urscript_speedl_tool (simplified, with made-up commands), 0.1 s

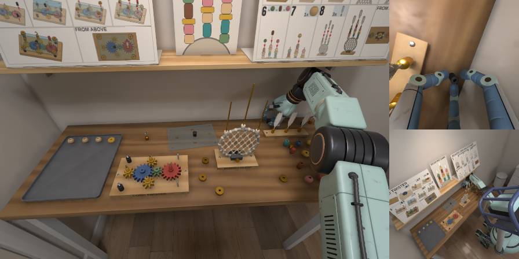R 355 498 620, -24 94 26, 13 -23 96, 25, tips 0 -20 146, 18 11 147, -18 10 146. Base. Head -3 42. Camera 518, 0 67 74, 100 0 0

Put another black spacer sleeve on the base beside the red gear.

speedl(in_tool([-0.002, -0.001, 0.005, 0.00, 0.00, 0.00]), a=5)
rq_move(225)
set_thumb([0.000, 0.021, 0.000])
set_index([-0.021, -0.015, 0.000])
set_middle([0.019, -0.009, 0.001])
set_base([0.000, 0.000, 0.00])
set_head([0.00, 0.00])
